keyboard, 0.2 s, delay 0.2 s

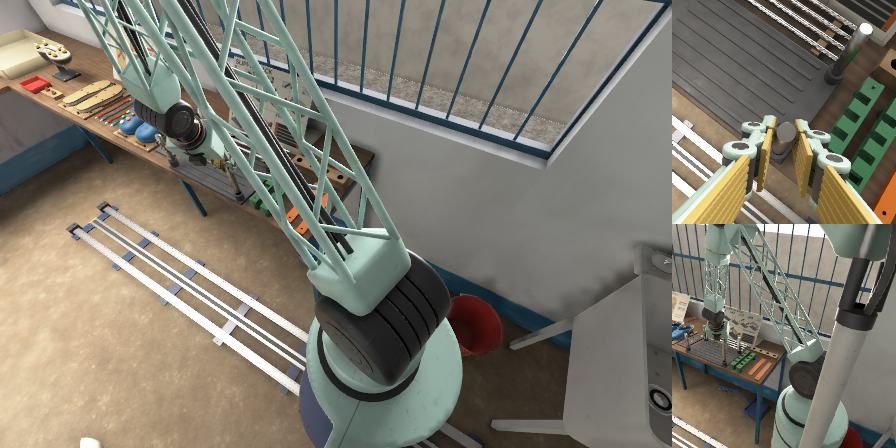R -365 661 711, 1 89 46, 100 0 -2, 20. Base. Camera 843, 0 81 58, 100 0 0

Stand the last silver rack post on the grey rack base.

> f13 x20
